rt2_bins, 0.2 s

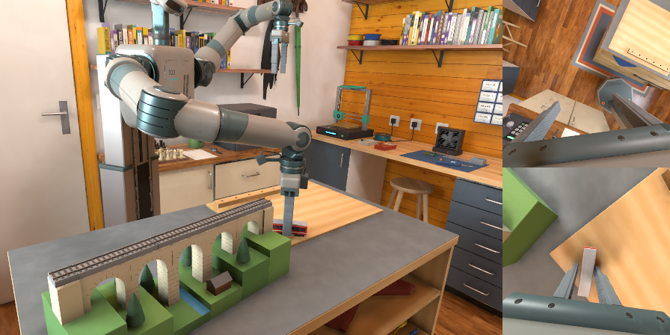R 637 -281 30, 0 0 -100, -21 98 0, 39. L 388 401 435, 0 0 -100, 0 -100 0, 128. Base. Camera 835 -1153 470, -32 90 -29, 94 35 4

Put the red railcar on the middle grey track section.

0 128 128 128 128 128 128 255 128 128 128 128 128 128 0 128 128 128
